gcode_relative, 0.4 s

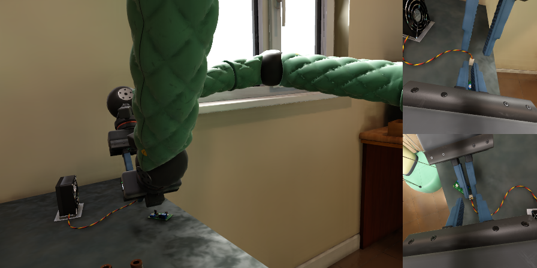R 845 -100 82, -35 46 -82, 80 60 0, 26. L 828 -75 47, 50 -65 -57, -80 -60 -1, 7. Camera 546 520 293, 23 -96 -17, -97 -22 -6

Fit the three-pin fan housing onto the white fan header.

T1 G91 G1 X-0.5 Y1.3 Z-5.2 A-0.4 B-0.1 C0.0 S20.1
T2 G91 G1 X0.0 Y0.0 Z0.0 A0.0 B0.0 C0.0 S0.3
